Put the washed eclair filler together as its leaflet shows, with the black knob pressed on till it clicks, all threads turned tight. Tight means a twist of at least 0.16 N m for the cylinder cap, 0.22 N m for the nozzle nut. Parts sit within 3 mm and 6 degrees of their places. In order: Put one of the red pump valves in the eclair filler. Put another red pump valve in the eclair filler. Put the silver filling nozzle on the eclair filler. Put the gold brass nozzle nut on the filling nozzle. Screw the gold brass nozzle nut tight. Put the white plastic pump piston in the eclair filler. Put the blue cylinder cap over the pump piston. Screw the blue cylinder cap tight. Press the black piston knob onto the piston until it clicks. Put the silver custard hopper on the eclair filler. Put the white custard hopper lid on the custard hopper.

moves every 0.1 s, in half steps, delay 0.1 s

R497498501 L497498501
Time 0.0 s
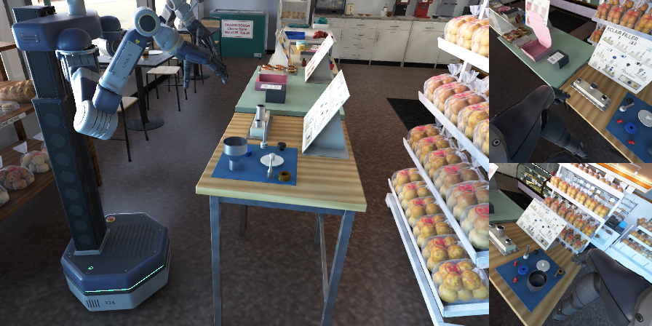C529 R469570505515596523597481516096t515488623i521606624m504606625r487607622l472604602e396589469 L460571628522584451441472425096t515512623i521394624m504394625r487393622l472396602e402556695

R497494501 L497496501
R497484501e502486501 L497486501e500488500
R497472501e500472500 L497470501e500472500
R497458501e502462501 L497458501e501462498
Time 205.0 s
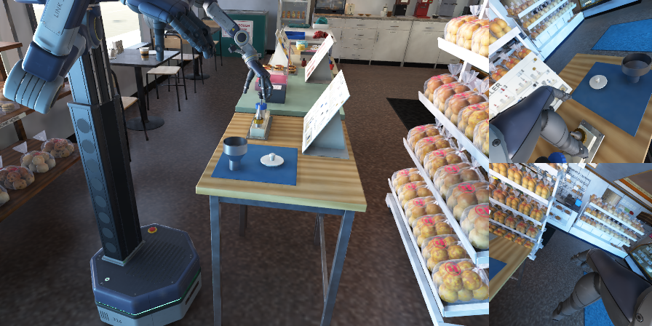C529 R467535430523596514595481474096t515488623i521606624m504606625r487607622l472604602e385554428 L513609600489599487423500563096t515513623i524398626m507394625r490459566l478460559e449517666

L472512402478492516500l500501501
L472514402478492516500e563500460
L472514402479492514500e569498450
L472516402484492510500e570500442
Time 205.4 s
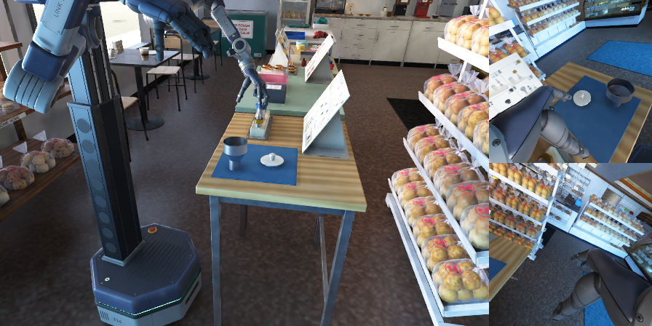C529 R467535431523596514595481474096t515488623i521606624m504606625r487607622l472604602e385554428 L506612574477592469419500559096t515513623i524398626m507394625r490460566l478461560e461518659

L470518401487492507500
L469518403493492505500
L471520404496492503500e568508416
L472522402498492499500e560528418
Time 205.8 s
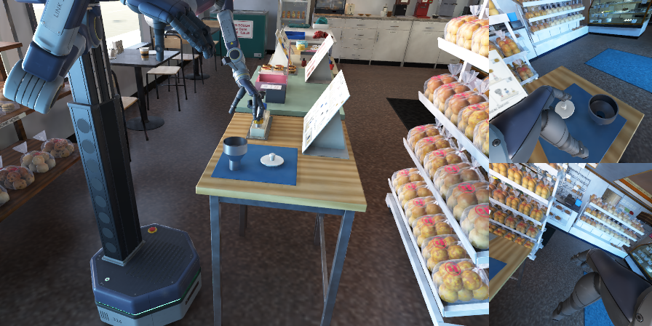C529 R467535430523596514595481474096t515488623i521606624m504606625r487607622l472604602e385554428 L500616552474588460416500554096t515513623i524398626m507394625r490460566l478461560e477517644

L470526406500492500500e553538419
L475526422500494500500e539546432
L479526440500494500500e525556456
L486522461
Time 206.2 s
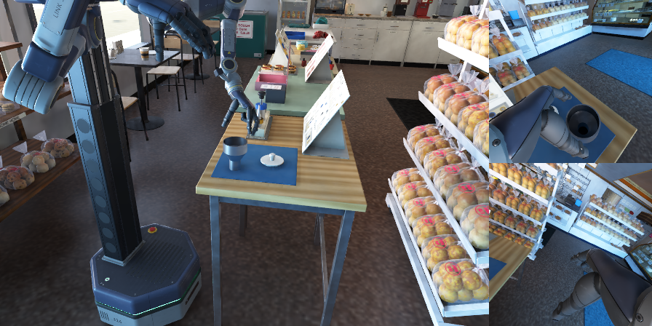C529 R467535430523596514595481474096t515488623i521606624m504606625r487607622l472604602e385554428 L495621535476588459413499550096t515513623i524398626m507394625r490460566l478461560e488525627

L492518480
L496508494
hold
hold
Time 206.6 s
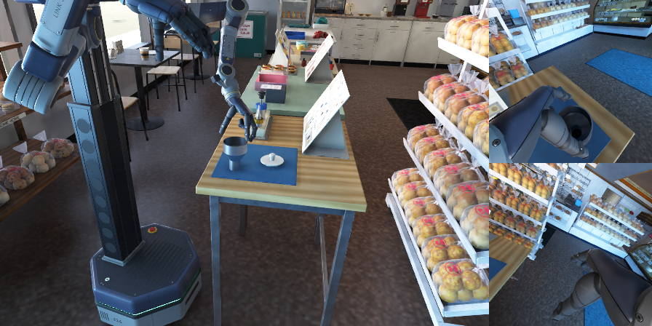C529 R467535430523596514595481474096t515488623i521606624m504606625r487607622l472604602e385554428 L493625529477588459412499548096t515513623i524398626m507394625r490460566l478461560e490532623

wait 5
Li500496499
hold
hold
hold
hold
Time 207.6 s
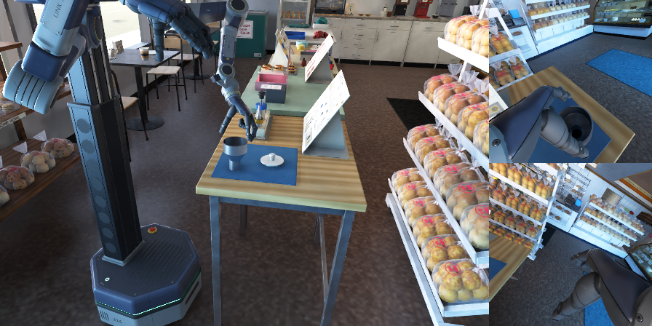C529 R467535430523596514595481474096t515488623i521606624m504606625r487607622l472604602e385554428 L493625529477588459412499548096t515513623i524394624m507394625r490460566l478461560e490532623

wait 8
L499512502
L498524504498498499500
L498530504
L498528504
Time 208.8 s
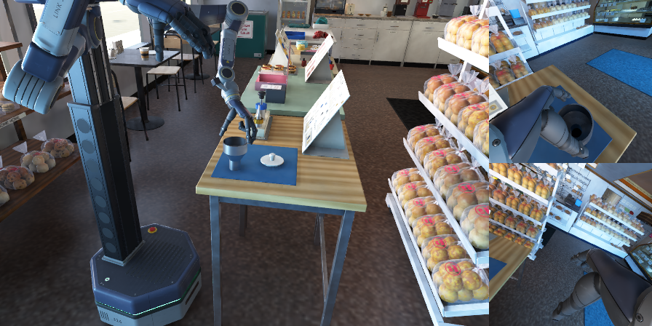C529 R467535430523596514595481474096t515488623i521606624m504606625r487607622l472604602e385554428 L493629529477588458412500548096t515513623i524394624m507394625r490460566l478461560e490535624

L498522504
L497512501
L499504502
L499500502
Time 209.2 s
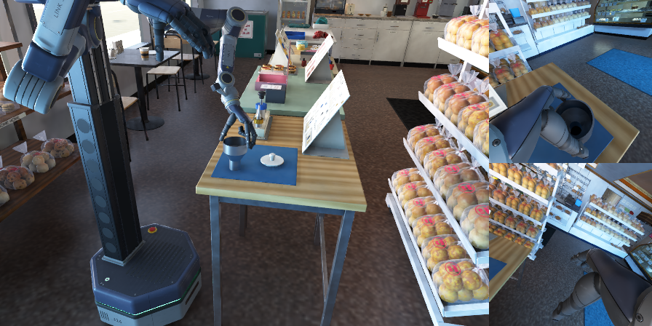C529 R467535430523596514595481474096t515488623i521606624m504606625r487607622l472604602e385554428 L493633529477588458412500547096t515513623i524394624m507394625r490460566l478461560e489541625

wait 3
Lt500489502i500507501m500506500
hold
Li500507500m500506500
Lt500499500i500505500m500506500
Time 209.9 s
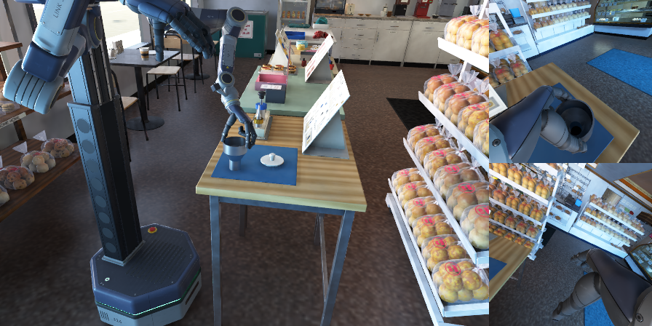C529 R467535430523596514595481474096t515488623i521606624m504606625r487607622l472604602e385554428 L493633529477588458412500547089t515504624i524401625m507399625r490460566l478461560e489541625

Lt500501500i500501500m500506500
Lm500506500
Lt500497501i500502501m500501501
Lt500485502i500508501m500505501r500500498l501499498
Lt501474501i499514501m500511500r500500497
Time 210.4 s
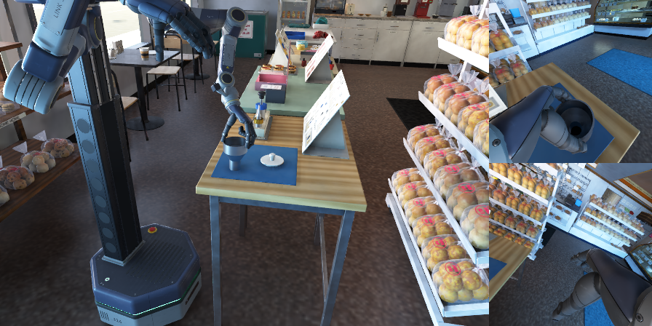C529 R467535430523596514595481474096t515488623i521606624m504606625r487607622l472604602e385554428 L493633529477588458412500547087t515505624i524403625m507403625r490460566l478461560e489541625

Lt501467500i499517501m499516499l501500497
L499498502r500500497l501500497
L498486504500498500500r500500497
L497472510501496498500r500500497l501500498
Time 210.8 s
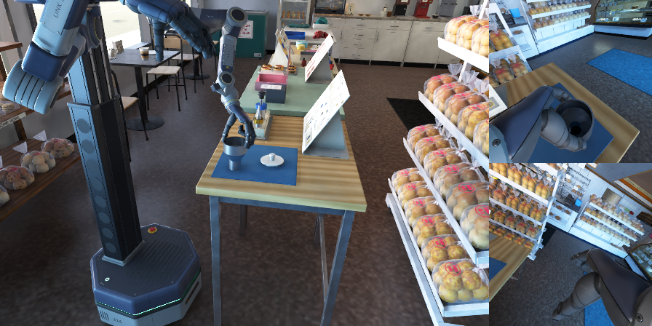C529 R467535430523596514595481474096t515488623i521606624m504606625r487607622l472604602e385554428 L493633529477588458412500547083t515502625i524404625m506404625r490460563l479461557e489541625

L502454523501488498500r500500497l500500498
L506442541500480500500
L510434559499472502500i499517501r500499497l500500498
L513432572500468500500e465454563
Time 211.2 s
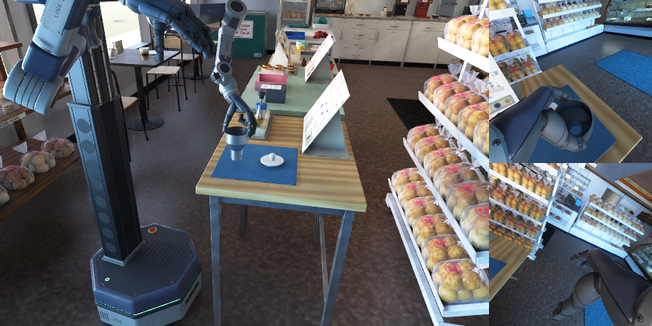C529 R467535430523596514595481474096t515488623i521606624m504606625r487607622l472604602e385554428 L494622535483588456407500537083t514502625i524404625m506404625r490460560l479460554e488534629

L515432580500466500500r500499498l500499498e455454569
L517436585500466500500e450448562
L516440587500466500500e445442559
L516442587500464500500t503470500m501516499r500499499l500499499e436458559
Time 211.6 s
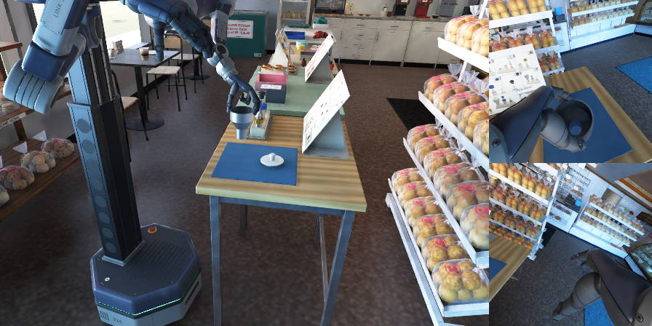C529 R467535430523596514595481474096t515488623i521606624m504606625r487607622l472604602e385554428 L499608553495588453401500512083t514502625i524404625m506404625r490459557l479460552e478523644

L517446590500464500500e425468567
L519448591500466500500e415482569
L520450593500466500500m500515499r499499499e412486558
L518452592498466499500e409492550
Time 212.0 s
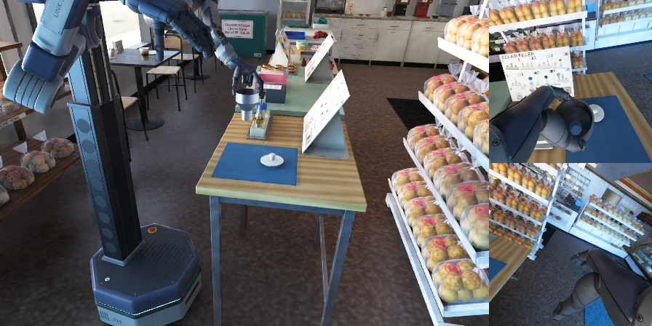C529 R467535430523596514595481474096t515488623i521606624m504606625r487607622l472604602e385554429 L503597572507588453401500485083t515502625i524404625m507404625r490458557l478459551e462516658

L520454593500466500500e410500544
L520458593500466500500e416498533
L520462596500464500500e422494525
L520464596500464500500e431498516
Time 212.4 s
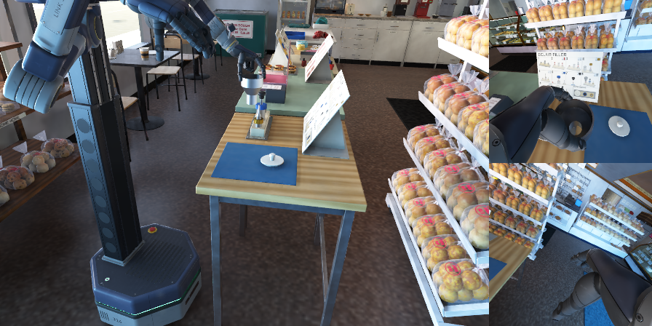C529 R467535431523596514595481474096t515488623i521606624m504606625r487607622l472604602e385554429 L509588593519588457408500460083t515502625i524404625m506404625r490458556l478459551e442515668

L522468597500466500500e439504514
L521474599501466498500e447514511
L520480600501464498500
L520486600500464500500
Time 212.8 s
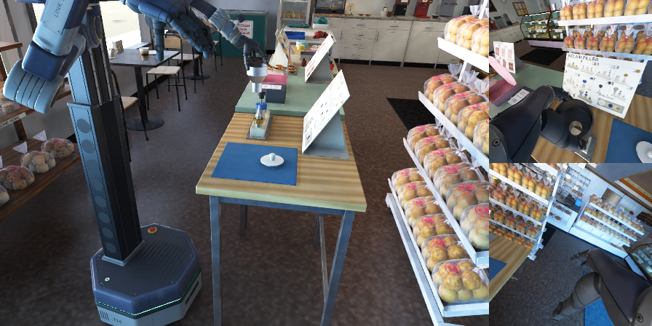C529 R467535431523596514595481474096t515488623i521606624m504606625r487607622l472604602e385554428 L514582614530588463422500437083t515502625i524404625m506404625r490458556l478459551e428516672

L522494601500466500500e479498501
L521506599500466500500e487504503
L520522596500464500500e503520504
L519538591501464498500e513534505
